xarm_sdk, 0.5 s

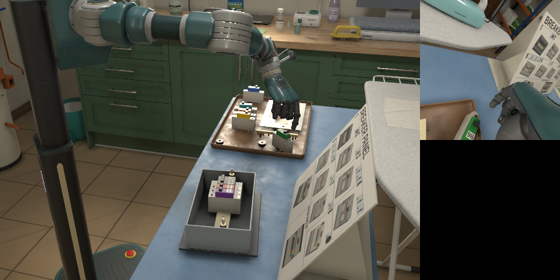R 547 -328 111, -2 1 -100, 9 -100 -1, 46, tips 15 5 124, 15 88 125, 7 44 74, -10 40 66, -21 39 60. Base. Camera -201 -1265 695, 41 78 -48, 88 -47 -1
arm.set_servo_cartesian([547.2, -328.3, 111.3, -179.6, 1.0, 5.2])
arm.set_gripper_position(405)
arm.move_thumb(15.0, 5.2, 124.1)
arm.move_index(15.2, 88.1, 125.3)
arm.move_middle(6.5, 43.8, 74.4)
arm.move_ring(-9.6, 40.2, 65.9)
arm.move_little(-21.2, 38.8, 59.7)
base.move(0.0, 0.0, 0.0)

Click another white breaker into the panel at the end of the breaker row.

arm.set_servo_cartesian([553.1, -325.5, 99.1, -179.5, 0.6, 4.3])
arm.set_gripper_position(404)
arm.move_thumb(14.4, 5.0, 124.0)
arm.move_middle(6.6, 43.9, 73.7)
arm.move_ring(-9.7, 40.2, 65.2)
arm.move_little(-20.9, 38.8, 59.7)
base.move(0.1, 0.0, 0.0)
